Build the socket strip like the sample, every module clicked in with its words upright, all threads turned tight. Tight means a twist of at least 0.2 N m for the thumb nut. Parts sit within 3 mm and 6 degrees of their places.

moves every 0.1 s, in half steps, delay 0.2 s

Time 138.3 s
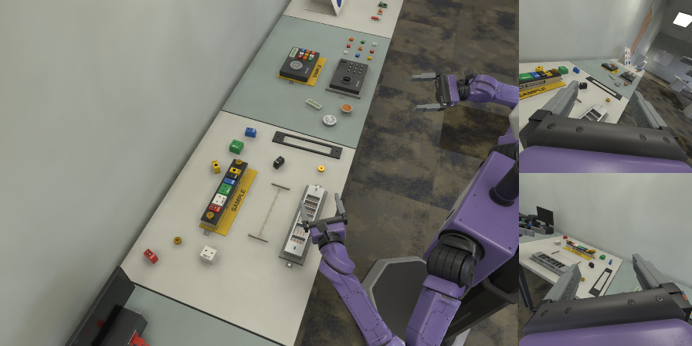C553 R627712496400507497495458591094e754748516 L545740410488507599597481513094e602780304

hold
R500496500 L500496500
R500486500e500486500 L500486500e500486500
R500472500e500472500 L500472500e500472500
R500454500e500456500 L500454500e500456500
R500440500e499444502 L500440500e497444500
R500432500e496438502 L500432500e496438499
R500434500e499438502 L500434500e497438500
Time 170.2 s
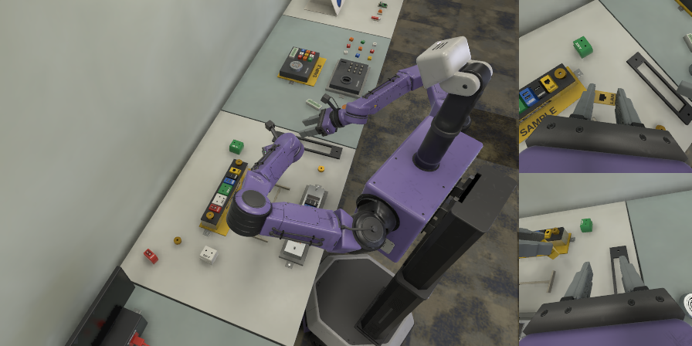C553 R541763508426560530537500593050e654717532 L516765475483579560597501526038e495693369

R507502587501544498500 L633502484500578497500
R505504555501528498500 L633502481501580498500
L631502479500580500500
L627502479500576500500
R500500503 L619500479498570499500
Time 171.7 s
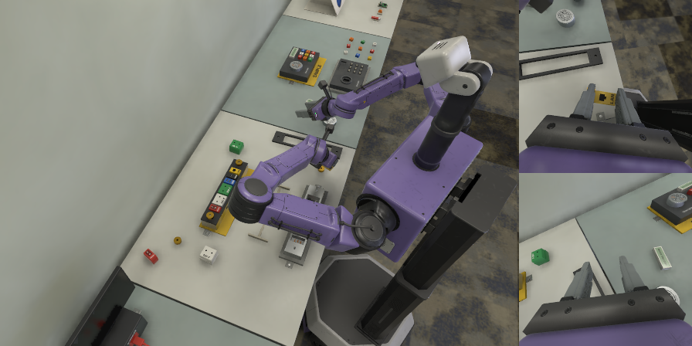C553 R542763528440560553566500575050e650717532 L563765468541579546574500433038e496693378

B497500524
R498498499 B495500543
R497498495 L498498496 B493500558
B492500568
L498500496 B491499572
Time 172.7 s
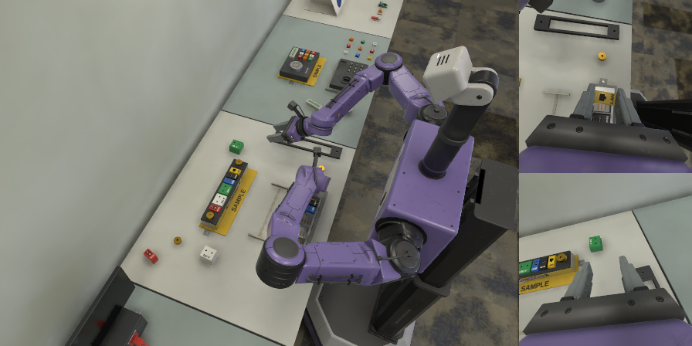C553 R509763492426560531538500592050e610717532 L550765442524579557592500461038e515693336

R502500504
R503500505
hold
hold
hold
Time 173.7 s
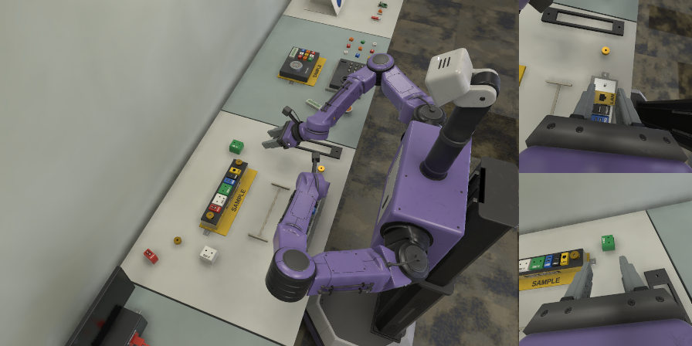C553 R507763489425560528535500594050e607717532 L549765440522579558593500464038e518693332

L503552500
L502556501
L503552500
L501542498
L501528498
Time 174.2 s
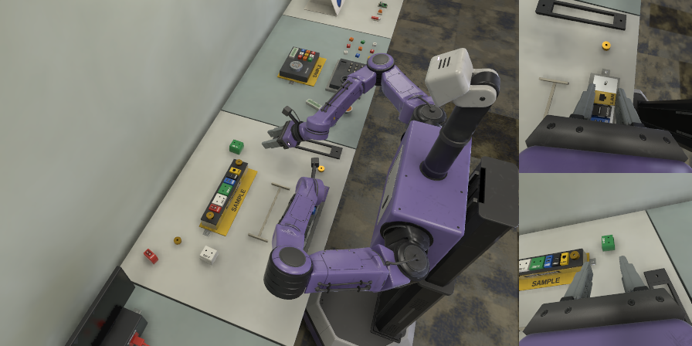C553 R507763489425560528535500594050e607717532 L549774441522579558593500464038e516696335

hold
hold
hold
hold
L498514499
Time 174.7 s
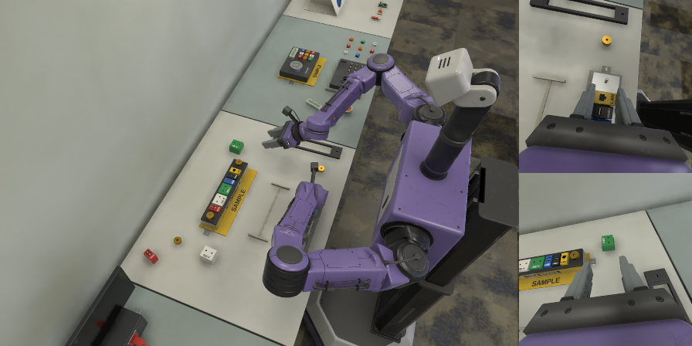C553 R507763489425560528535500594050e607717532 L549777440522579558593500464038e516697336

L498528499
L498540499
L498548499
L498542499
hold
hold
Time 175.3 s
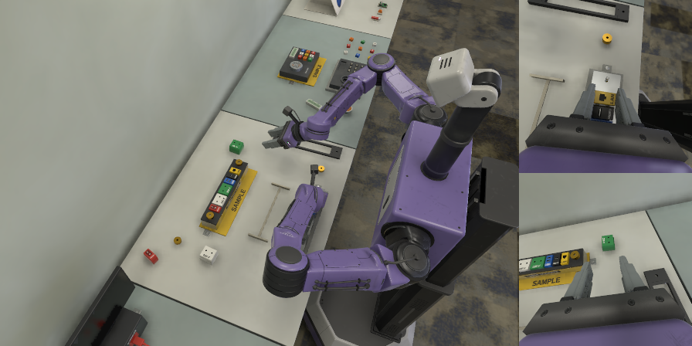C553 R507763488425560528535500594050e607716532 L549780440522578559593501464038e515699337

hold
hold
hold
L498514499
L498504499
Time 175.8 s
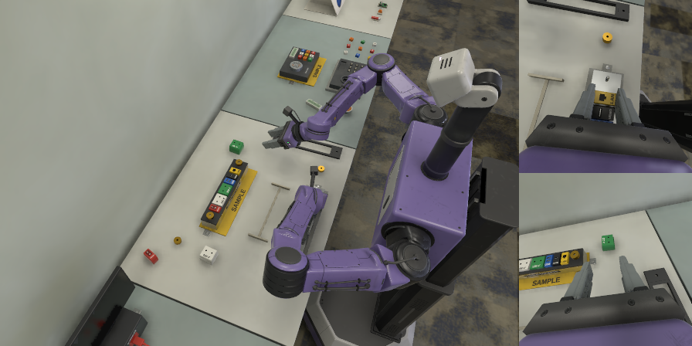C553 R508763488425560528535500594050e607717532 L549781440522577559593501464038e515700337

L500500500
L500500500496500499513
hold
hold
hold
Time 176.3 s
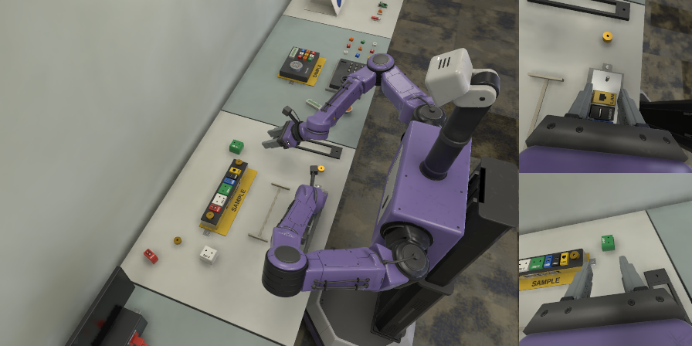C553 R507763489425560528535500594050e607717532 L549781440522578558593500464051e515699337

hold
hold
R482502506500500500507 L498478499
R465504515500502500500 L492456497500498500500
R436506529 L463440486503486500500
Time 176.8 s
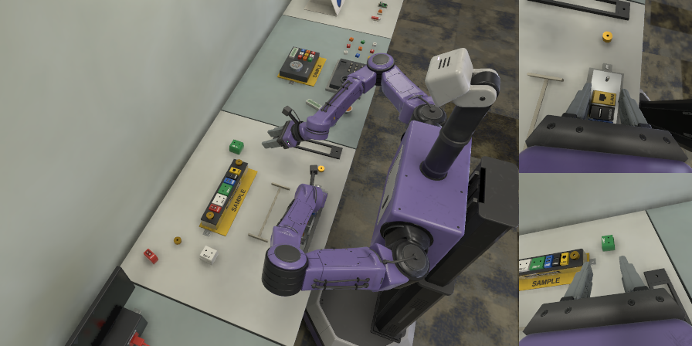C553 R507763489425560528535500594057e607717532 L549781440522579558593500464051e515699337

R414512537502504501500 L426442474506474499500
R395518545 L386460460510464497500
R385526549500504503500 L359478449510460497500
R389536547500506503500 L343492444510460497500
R401544544 L337498442510460497500
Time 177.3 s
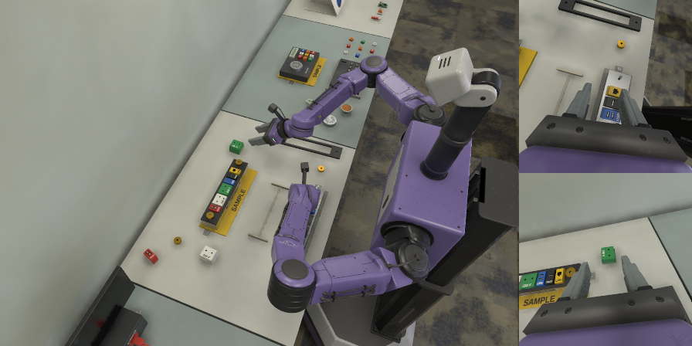C553 R491765496425559530537499593057e598718528 L535771435513576563598500479051e519697324

R425546533500504503500 L335500440511460499500
R450542524500504503500 L337500439510458500500
R473528512 L337500439512458502500
R488516506 L335500438510458503500
L335500438510458503500
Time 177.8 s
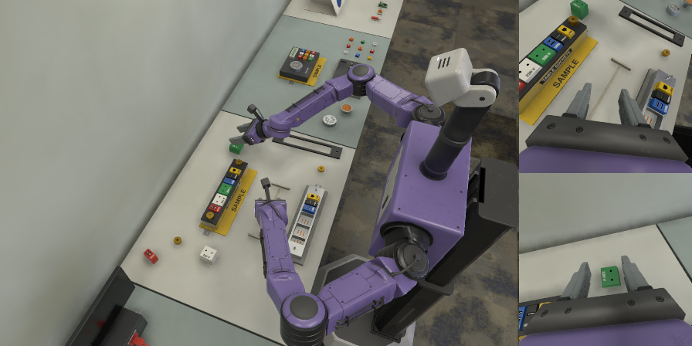C553 R476773502426558533540500592057e589722522 L503771424496571570600500507051e525702309

L335498438510458503500
L335498438510458503500
L333498436510458503500
L335500435509460505500
L333498436509460505500
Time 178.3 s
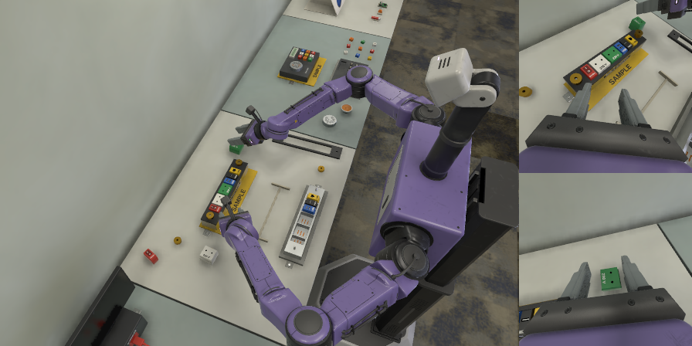C553 R475774502426558533541500591057e589723522 L471771411475566571594500534051e527707305

L333498436509458507500
L333498436509458507500
L336500436508460506500
L339502436508464506500
L345506438508466506500
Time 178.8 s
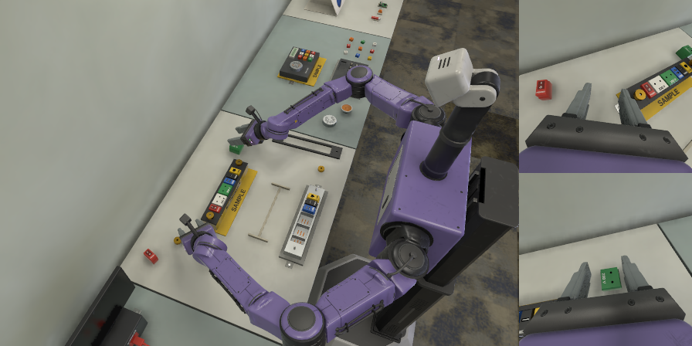C553 R475774502426558533541500591057e589723522 L439770399454561565582500558051e524711310

L357512442507466508489
L385518455505468507500
L418520468505470507500
L454516484503478505500
hold
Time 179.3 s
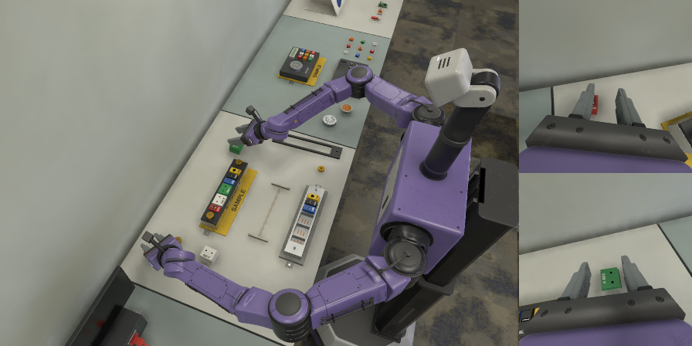C553 R475774502426558533541500591057e589723522 L413773388439556556567500574040e518718320

L493504499
hold
L499500502
hold
hold
hold
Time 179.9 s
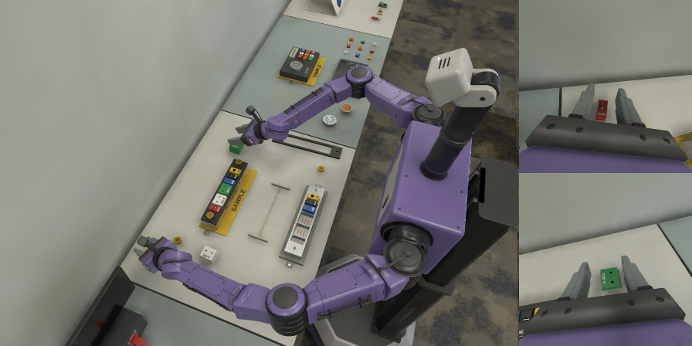C553 R475774502426558533541500591057e589723522 L410774387435555553563500578040e518719322

R499520502
R498542503
R498560503e495532491
R499562502e497534490
R502544501e498526493
Re498514496
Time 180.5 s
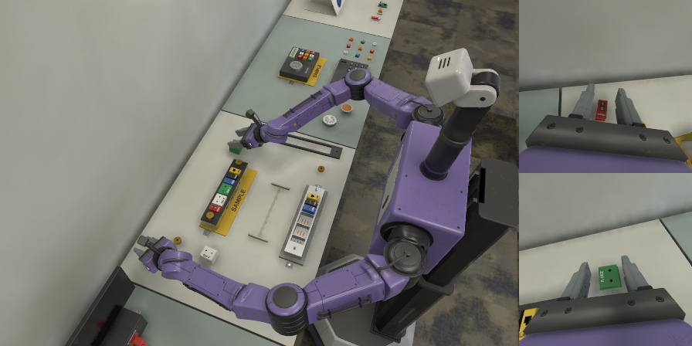C553 R475781503426558533540500591057e588727521 L410774387435555553563500578040e518719322

R502510501
R500502500500500500471
hold
R500500500
hold
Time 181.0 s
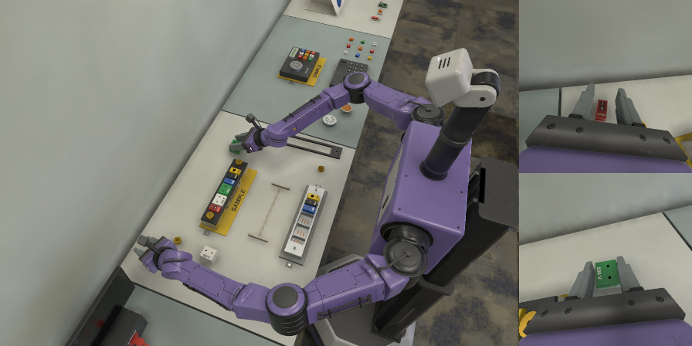C553 R475785503426558533541500591037e588728520 L410774387435555553563500578040e518719322

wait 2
R500476497500492500500
R502450491500482500500
R510420475500464500500
R525406456498446499500
R545406424498434499500
R568418396500426500500
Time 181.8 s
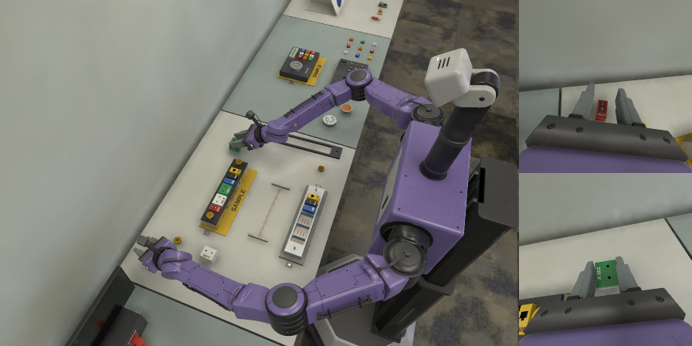C553 R476777501423558525530500595037e593723524 L410774387435555553563500578040e518719322

R586444369499426502500
R600468355499428502500e563482527
R607484347498430499500e551490520
R612494344498430499500
R613498342498430499500
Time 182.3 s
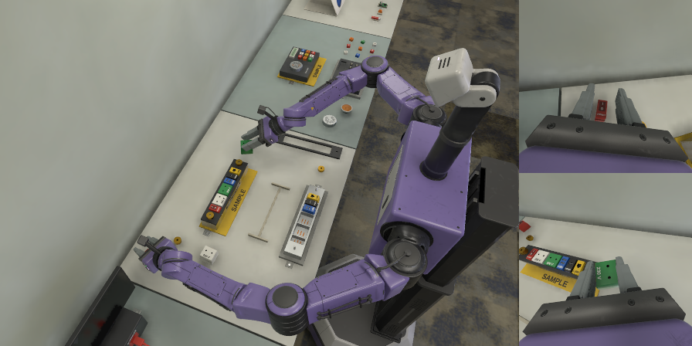C553 R490764480420558487484500599037e605717531 L410774387435555553563500578040e518719322

R615500343498430499500
R616500345500430500500
R618502346500432500500
R618504346498434499500
R618506349498436499500
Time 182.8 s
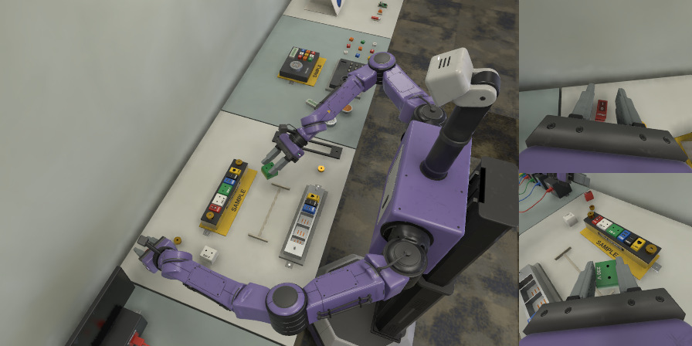C553 R512764450434558453442500581037e608715532 L410774387435555553563500578040e518719322

R615514356498438499500e452498483
R608520368498438499500e443500478
R586522395500446500500
R563522425500456500500
R538516456500472500500
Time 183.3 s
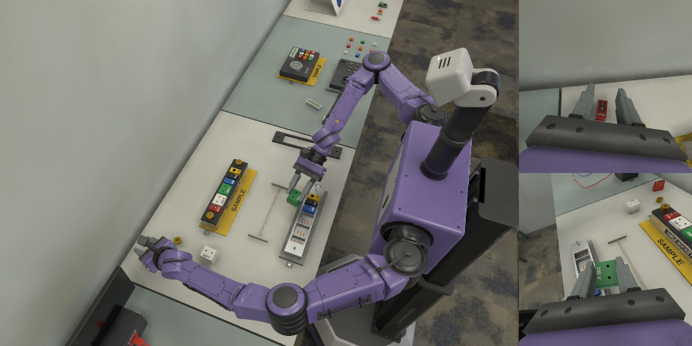C553 R533766422459558430414500550037e599713529 L410774387435555553563500578040e518718322

hold
hold
hold
hold
hold
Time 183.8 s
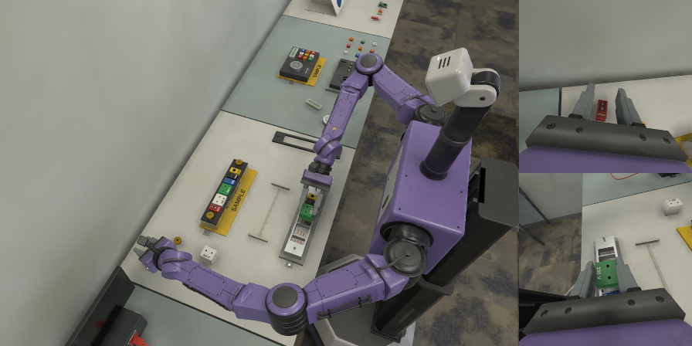C553 R540768415471558424407500536037e596713527 L410774387435555553563500578040e518718322

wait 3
R500518500
R499536502500498500500
R499548502
R499546502
R499532502
hold
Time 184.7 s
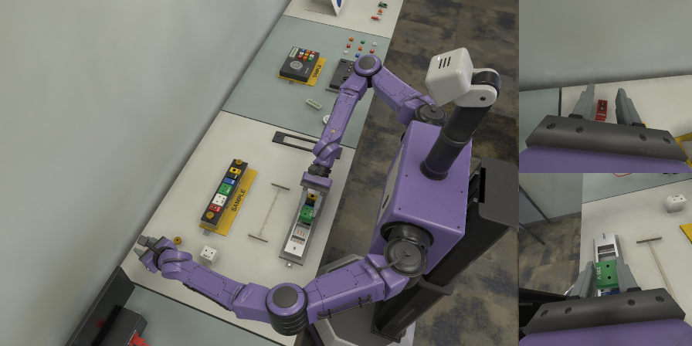C553 R540773415471558424407500535037e595716526 L410774387435555553563500578040e518718322

R500508500
hold
hold
hold
R500514500
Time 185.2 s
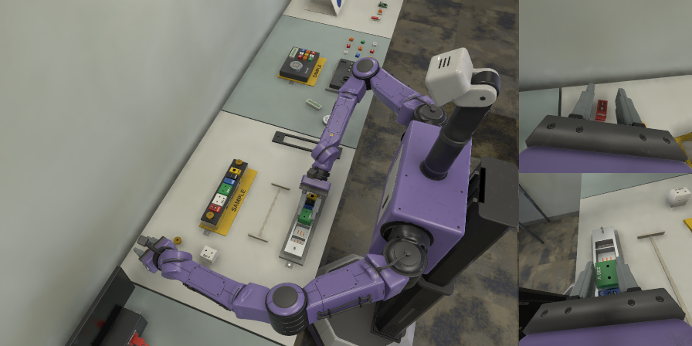C553 R540777415471559424406500535037e594717526 L410774387435555553563500578040e518718322

R500528500
R500540500
R500546500
R500538500
hold
hold
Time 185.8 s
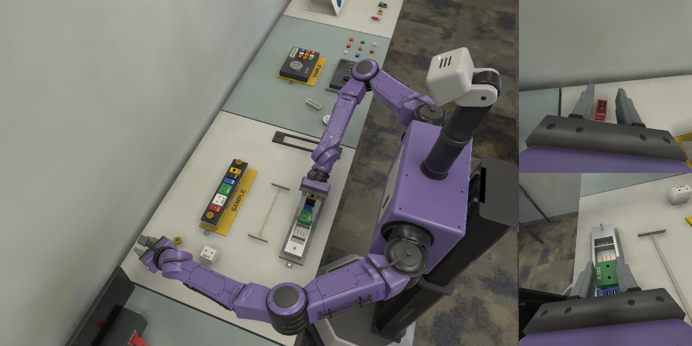C553 R540780415471557424406499535037e594719526 L411774387435555553563500578040e518718322

hold
R500514500
R500502500
R500500500
R500500500502500497513
hold
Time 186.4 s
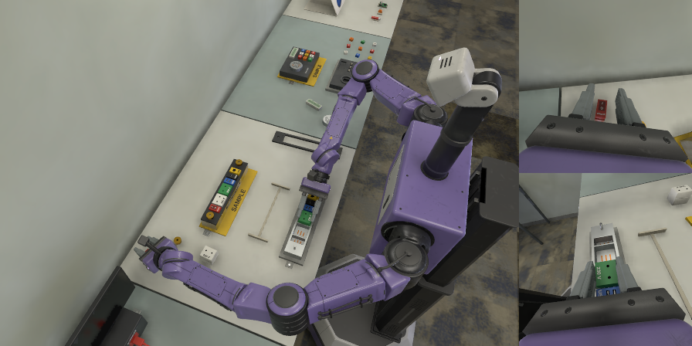C553 R540780415470557423406499535037e595719526 L410774387435555553563500578040e518719322

hold
R501498498501500498500
hold
R500500500
hold
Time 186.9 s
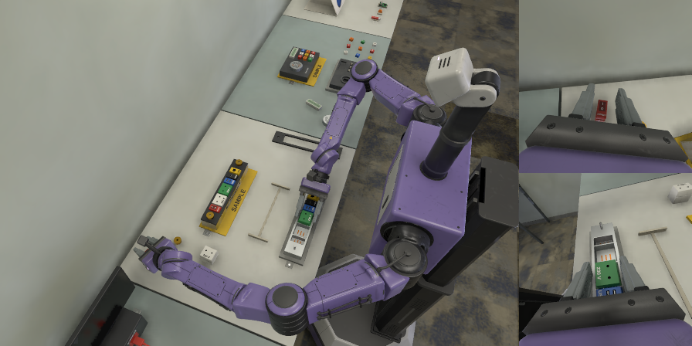C553 R540780415471558424407500536050e594719526 L410774387435555553563500578040e518718322

hold
hold
L504524498
L507546498
L507564498
L504562498
